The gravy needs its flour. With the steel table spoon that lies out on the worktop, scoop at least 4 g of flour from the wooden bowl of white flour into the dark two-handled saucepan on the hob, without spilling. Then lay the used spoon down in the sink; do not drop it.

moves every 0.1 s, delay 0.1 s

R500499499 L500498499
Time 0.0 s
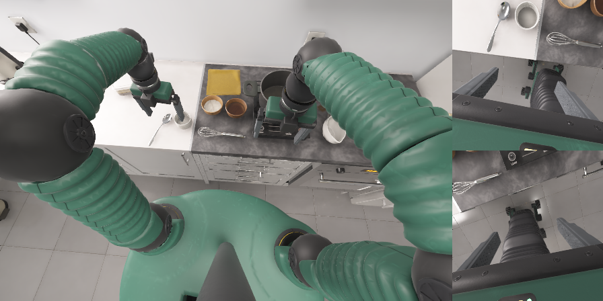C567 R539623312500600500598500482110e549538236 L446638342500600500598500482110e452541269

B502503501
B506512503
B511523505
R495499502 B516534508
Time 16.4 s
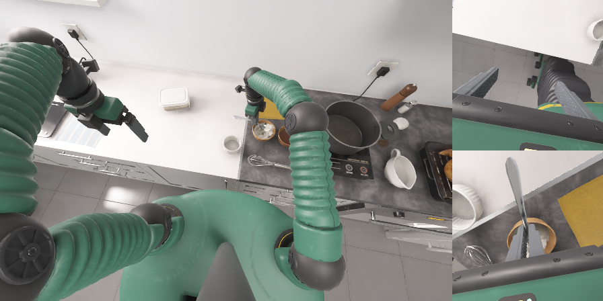C567 R537689368515599493542500591007e547589304 L426619312500600500598500482110e454539239

hold
hold
R501498499
hold
R502492499499500499500
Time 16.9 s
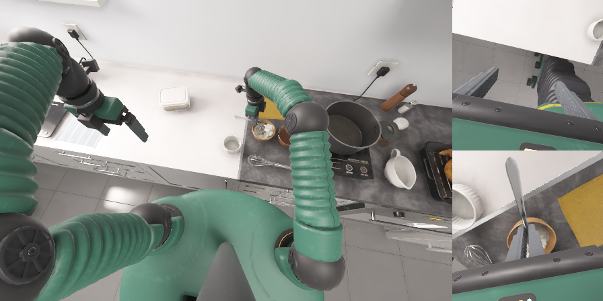C567 R537689367515599493542500591007e547589304 L426619312500600500598500482110e454539239

R503480498499500498500
R505469498499500497500
R506463497498500497500
R507460497498500497500
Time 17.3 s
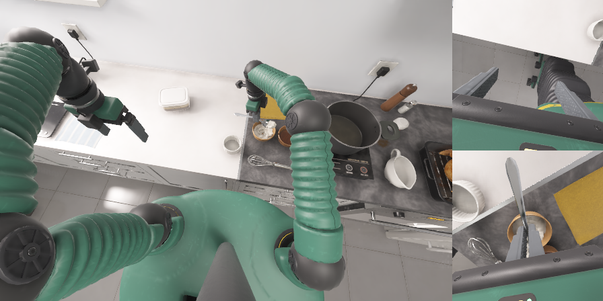C567 R538678367519598491542500591007e546585302 L426619312500600500598500482110e454539239

R508459497498500497500
R514461497498500497500
R521465496498500497500
R530471494499501497500
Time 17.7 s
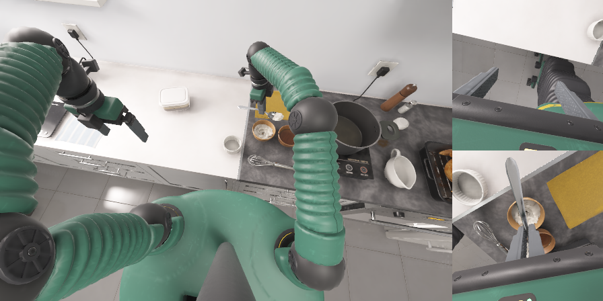C567 R544662367523597489542501591007e547579300 L426619312500600500598500482110e454539239

R538478492
R543487491499500499500
R546493491
R547497491500500500500
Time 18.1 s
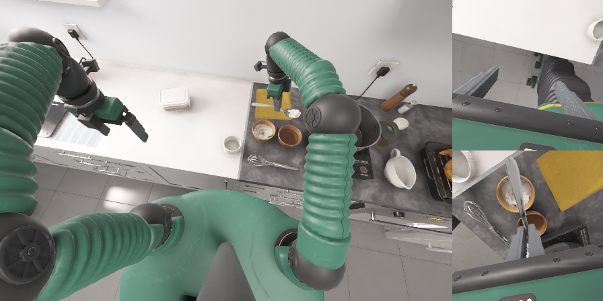C567 R561656364524596488542501591007e555573296 L426619312500600500598500482110e454539239

R546499491
R545500491500500501500e525496493
R546499491501500501500
R547498491501500501500
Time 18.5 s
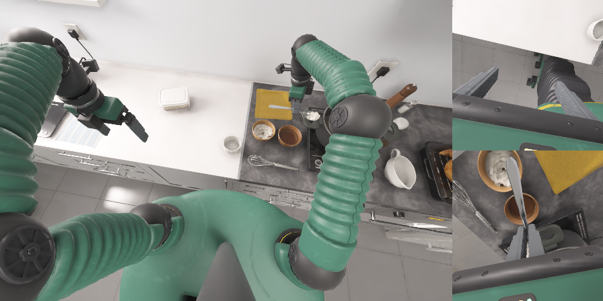C567 R580657360523597489542501591007e565570292 L426619312500600500598500482110e454539239

R546498491501500502500
R546498491501500502500
R546498492501500502500
R545498492502501502500
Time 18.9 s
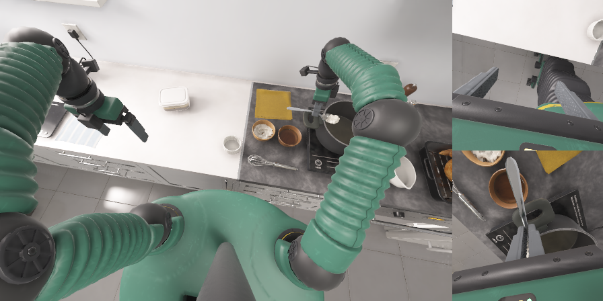C567 R599657357520597490542501591007e574570289 L426619312500600500598500482110e453539239

R543498491502501503500
R538498492
R529498494501500501500
R517498496501500501500
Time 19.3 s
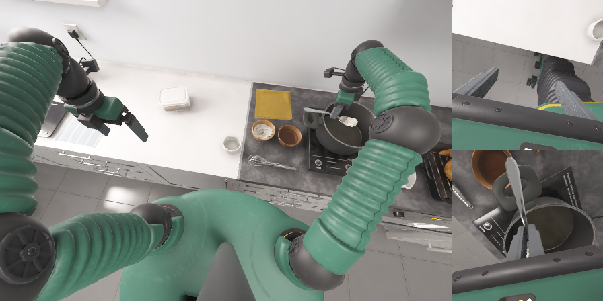C567 R615657355516598492543501590007e581572287 L426618312500600500598500482110e453539239

R507498497
hold
hold
hold
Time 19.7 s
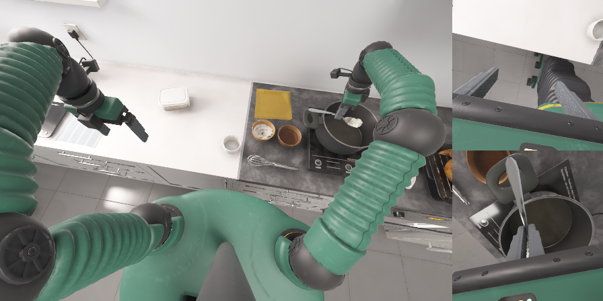C567 R617657354516598492543500590007e583572287 L426619312500600500598500482110e453539239

hold
R498499499
hold
R498498499
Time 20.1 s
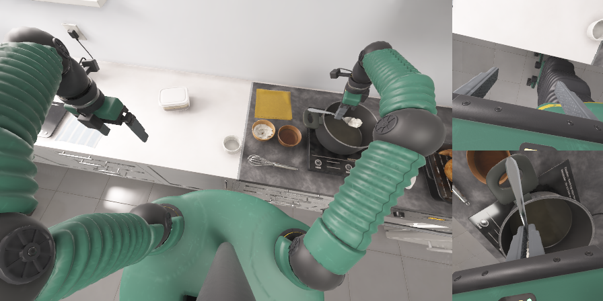C567 R616657354516598492543500590007e582572287 L426618312500600500598500482110e453539239

hold
hold
hold
R499496499504499503500
R499494499509499506500
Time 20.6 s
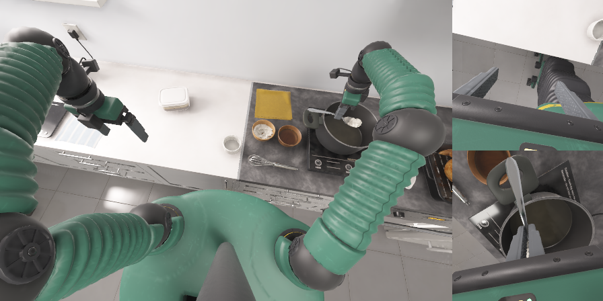C567 R616657354514599494542500591007e583571285 L426619312500600500598500482110e453539239

R500491498513500509500
R501490496515500511500
R501489496517500512500
R501489497517500512500
